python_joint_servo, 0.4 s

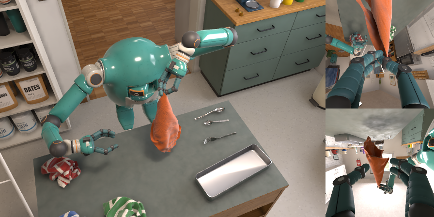R joints 46 63 8 97 136 -82 -149, 474 -230 1025, 0 98 -19, -100 0 1, 46, tips 0 -32 146, 12 31 147, -12 31 146. L joints 154 69 -80 96 -57 66 91, 485 10 1259, 37 -61 -70, 90 42 11, 0, tips 0 2 144, 12 0 147, -12 -1 146. Torso joints 387. Base. Camera 1253 -253 2101, -62 21 -76, 33 95 -1
right.servo_j([0.795, 1.104, 0.139, 1.688, 2.382, -1.430, -2.598])
right.gripper.move(0.046)
right.move_thumb(0.000, -0.032, 0.146)
right.move_index(0.012, 0.031, 0.147)
right.move_middle(-0.012, 0.031, 0.146)
left.servo_j([2.692, 1.205, -1.396, 1.679, -0.988, 1.157, 1.592])
left.gripper.move(0.000)
left.move_thumb(0.000, 0.002, 0.144)
left.move_index(0.012, 0.000, 0.147)
left.move_middle(-0.012, -0.001, 0.146)
torso.move(0.387)
base.move(0.000, 0.000, 0.000)

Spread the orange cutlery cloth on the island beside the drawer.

right.servo_j([0.796, 1.079, 0.137, 1.694, 2.387, -1.411, -2.600])
right.move_middle(-0.012, 0.031, 0.147)
left.servo_j([2.695, 1.151, -1.348, 1.670, -1.134, 1.266, 1.854])
left.move_thumb(0.000, -0.021, 0.129)
left.move_index(0.012, 0.020, 0.135)
left.move_middle(-0.012, 0.018, 0.135)
